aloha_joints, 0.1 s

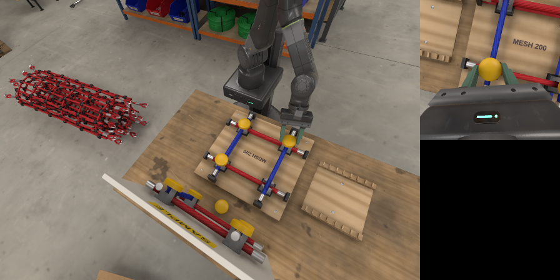R joints -59 26 108 -40 29 73, 413 349 86, 46 15 -88, 31 -95 0, 52. Torso joints 372. Base. Camera 887 381 817, -37 -37 -85, -54 83 -12
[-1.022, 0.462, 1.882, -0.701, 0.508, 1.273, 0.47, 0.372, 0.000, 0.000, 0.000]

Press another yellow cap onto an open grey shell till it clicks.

[-1.021, 0.471, 1.891, -0.721, 0.495, 1.296, 0.32, 0.372, 0.000, 0.000, 0.000]
